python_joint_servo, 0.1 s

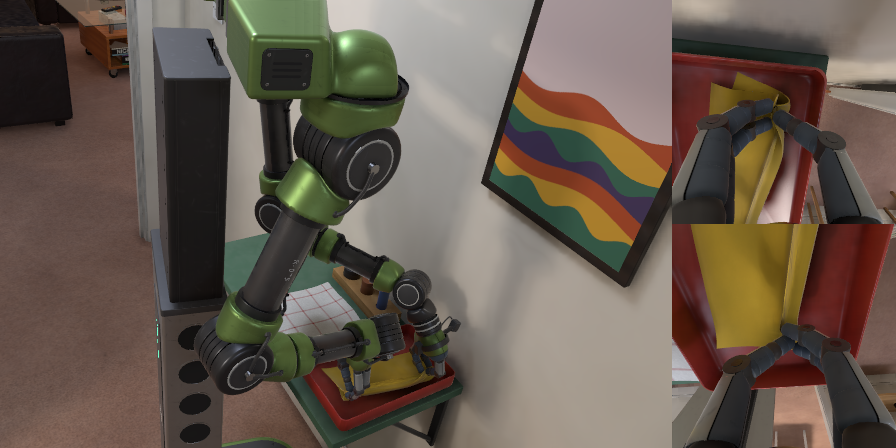R joints -16 -32 110 40 -80 84, 222 -109 857, 0 0 -100, 24 -97 0, 0, tips 0 3 142, 12 6 147, -12 16 145. L joints -44 2 81 15 -44 136, 426 -103 856, 23 6 -97, 24 -97 -1, 0, tips 0 -3 142, 12 -19 146, -12 -19 146. Torso joints 782. Base. Camera -227 -966 1929, 32 77 -56, 94 -30 13
right.servo_j([-0.280, -0.552, 1.925, 0.705, -1.393, 1.473])
right.gripper.move(0.000)
right.move_thumb(0.000, 0.003, 0.142)
right.move_index(0.012, 0.006, 0.147)
right.move_middle(-0.012, 0.016, 0.145)
left.servo_j([-0.771, 0.033, 1.421, 0.265, -0.764, 2.368])
left.gripper.move(0.000)
left.move_thumb(0.000, -0.003, 0.142)
left.move_index(0.012, -0.019, 0.146)
left.move_middle(-0.012, -0.019, 0.146)
torso.move(0.782)
base.move(0.000, 0.000, 0.000)

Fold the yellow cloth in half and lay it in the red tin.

right.move_thumb(0.000, 0.014, 0.137)
right.move_index(0.012, -0.011, 0.139)
right.move_middle(-0.012, 0.012, 0.143)
left.servo_j([-0.779, 0.043, 1.416, 0.224, -0.797, 2.395])
left.move_thumb(0.000, -0.012, 0.137)
left.move_index(0.012, -0.010, 0.142)
left.move_middle(-0.012, -0.007, 0.142)
